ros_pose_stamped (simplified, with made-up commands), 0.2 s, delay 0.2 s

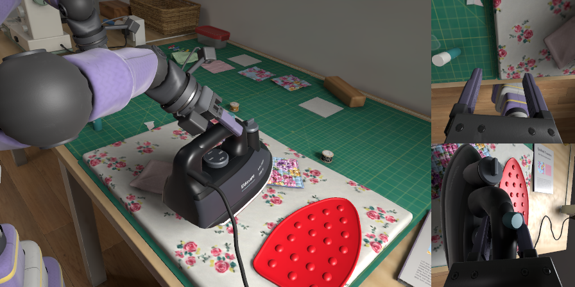R 485 -153 218, 72 -14 -68, 45 -66 61, 30. L 330 169 195, 25 4 -97, 14 -99 0, 54. Camera 260 -617 530, 34 77 -55, 93 -37 5
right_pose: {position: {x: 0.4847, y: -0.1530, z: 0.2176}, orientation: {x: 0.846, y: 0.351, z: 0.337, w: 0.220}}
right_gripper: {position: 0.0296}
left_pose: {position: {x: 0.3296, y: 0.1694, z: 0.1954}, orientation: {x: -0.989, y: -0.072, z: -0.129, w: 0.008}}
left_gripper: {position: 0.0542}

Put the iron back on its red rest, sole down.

right_pose: {position: {x: 0.5430, y: -0.2310, z: 0.2212}, orientation: {x: 0.844, y: 0.351, z: 0.339, w: 0.223}}
right_gripper: {position: 0.0000}
left_pose: {position: {x: 0.3295, y: 0.1691, z: 0.1954}, orientation: {x: -0.989, y: -0.072, z: -0.129, w: 0.009}}
